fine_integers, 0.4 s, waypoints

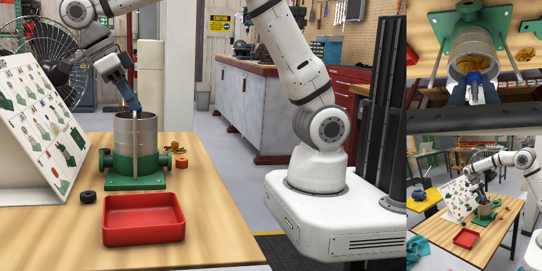R 535 6 168, -50 0 -86, 0 -100 0, 28. Camera 516 869 319, -16 -96 -25, -99 15 3
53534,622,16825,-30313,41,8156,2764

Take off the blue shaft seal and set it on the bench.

53593,1051,23740,-30494,-623,8187,0
